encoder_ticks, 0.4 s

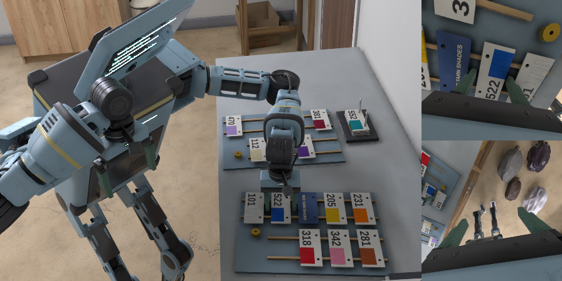R joints 141 37 -70 106 -60 115 -101, 398 -167 363, 0 0 -100, 0 -100 0, 110. L joints 99 50 -79 109 78 -90 8, 482 246 25, 1 0 -100, -76 -65 0, 66. Torso joints 396. Base. Camera 1186 -592 1088, -61 52 -59, 69 71 -9
3648,2468,1251,3256,1362,3359,904,110,3177,2620,1146,3286,2930,1022,2134,66,396,0,0,2048

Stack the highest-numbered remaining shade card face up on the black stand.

3648,2468,1251,3256,1362,3359,904,110,3174,2618,1143,3284,2925,1023,2135,66,396,0,0,2048
